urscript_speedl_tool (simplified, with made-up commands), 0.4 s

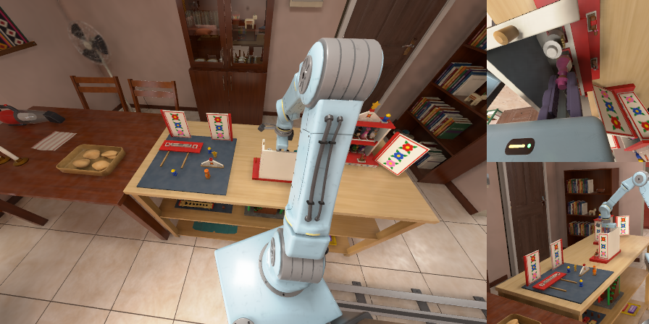R 162 512 531, -1 100 0, 15 0 99, 13. Base. Head -19 49. Camera 710, 0 76 66, 100 0 0

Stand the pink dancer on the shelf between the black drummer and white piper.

speedl(in_tool([0.000, 0.000, 0.036, 0.00, 0.00, 0.03]), a=5)
rq_move(255)
set_base([0.000, 0.000, 0.000])
set_head([0.00, 0.00])
